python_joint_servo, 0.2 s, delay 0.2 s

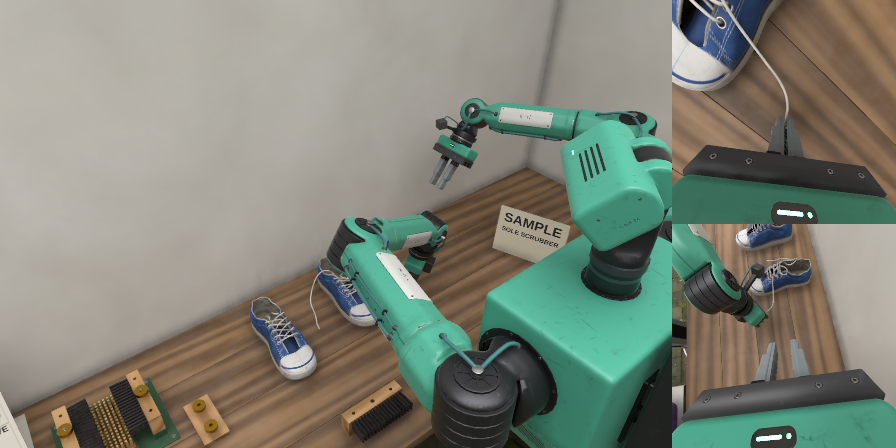R joints 101 51 -104 76 -49 72 -72, 690 -301 274, 2 57 -82, 100 -2 1, 20. L joints 89 -12 -119 64 -92 67 110, 617 -141 43, 20 11 -97, 51 -86 1, 2. Torso joints 638. Base. Camera -200 650 1073, 67 -46 -59, -58 -81 -3
right.servo_j([1.757, 0.888, -1.823, 1.320, -0.858, 1.256, -1.253])
right.gripper.move(0.020)
left.servo_j([1.551, -0.206, -2.084, 1.123, -1.600, 1.164, 1.923])
left.gripper.move(0.002)
torso.move(0.638)
base.move(0.000, 0.000, 0.000)

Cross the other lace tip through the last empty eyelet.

left.servo_j([1.504, -0.264, -2.091, 1.045, -1.579, 1.206, 2.128])
left.gripper.move(0.000)
